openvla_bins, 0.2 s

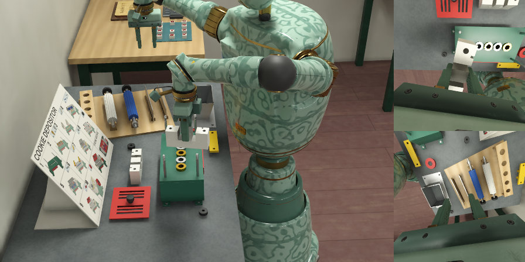R -175 -306 1888, 3 83 56, -100 4 -1, 41. L -29 7 1570, 4 83 55, 18 -55 82, 31. Base. Camera 1125, -2 -83 -56

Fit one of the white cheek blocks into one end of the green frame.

128 128 128 128 128 128 95 116 137 133 129 102 111 46 128 128 128
